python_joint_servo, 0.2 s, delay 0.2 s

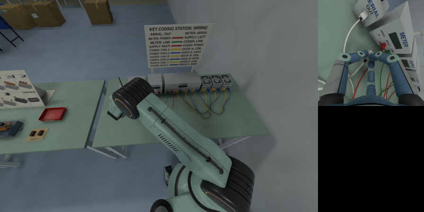R joints -42 60 85 83 -46 21, 591 330 74, 77 -21 -60, 6 -92 39, 5, tips 0 -15 145, 2 1 139, -12 8 145. Torso joints 307. Base. Head -11 56. Camera 39 196 767, 54 -11 -83, -19 -98 0
arm.servo_j([-0.735, 1.051, 1.488, 1.449, -0.796, 0.361])
arm.gripper.move(0.005)
arm.move_thumb(0.000, -0.015, 0.145)
arm.move_index(0.002, 0.001, 0.139)
arm.move_middle(-0.012, 0.008, 0.145)
torso.move(0.307)
base.move(0.000, 0.000, 0.000)
head.move(-0.196, 0.983)

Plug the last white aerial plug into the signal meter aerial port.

arm.servo_j([-0.620, 1.121, 1.376, 1.281, -0.667, 0.334])
arm.gripper.move(0.000)
arm.move_thumb(0.000, -0.003, 0.139)
arm.move_index(0.000, 0.000, 0.138)
arm.move_middle(0.001, -0.008, 0.134)
